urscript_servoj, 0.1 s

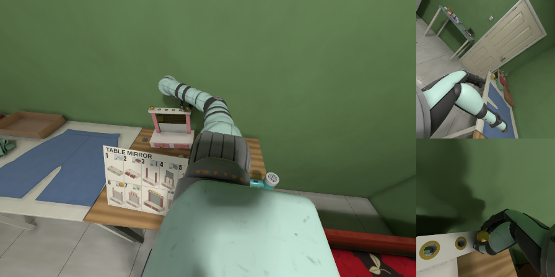R joints 6 74 7 63 76 -123 140, 258 -770 251, -4 -2 -100, -61 -79 4, 26, tips 13 21 105, 18 59 105, 3 58 105. L joints -1 24 -17 141 27 -56 131, 408 108 363, 48 -88 1, -84 -46 29, 81, tips 13 10 103, 18 -89 104, 3 -89 105. Torso joints 327. Base. Head -80 45. Camera 31 -83 720, 9 -70 -71, -98 -17 5
servoj([0.0985, 1.2998, 0.1139, 1.0985, 1.3239, -2.1380, 2.4481]) # right
rq_move(174) # right
set_thumb([0.013, 0.021, 0.105]) # right
set_index([0.018, 0.059, 0.105]) # right
set_middle([0.003, 0.058, 0.105]) # right
servoj([-0.0132, 0.4109, -0.2993, 2.4665, 0.4672, -0.9761, 2.2920]) # left
rq_move(0) # left
set_thumb([0.013, 0.010, 0.103]) # left
set_index([0.018, -0.089, 0.104]) # left
set_middle([0.003, -0.089, 0.105]) # left
set_torso([0.327])
set_base([0.000, 0.000, 0.0000])
set_head([-1.3963, 0.7771])

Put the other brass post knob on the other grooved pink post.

servoj([-0.2147, 1.3224, 0.2966, 1.3277, 1.2098, -1.7668, 1.9866]) # right
rq_move(163) # right
set_thumb([0.013, 0.018, 0.105]) # right
set_middle([0.003, 0.060, 0.105]) # right
servoj([-0.0130, 0.4104, -0.2994, 2.4634, 0.4664, -0.9746, 2.2916]) # left
set_base([0.000, 0.000, -0.0001])
set_head([-1.3946, 0.7774])
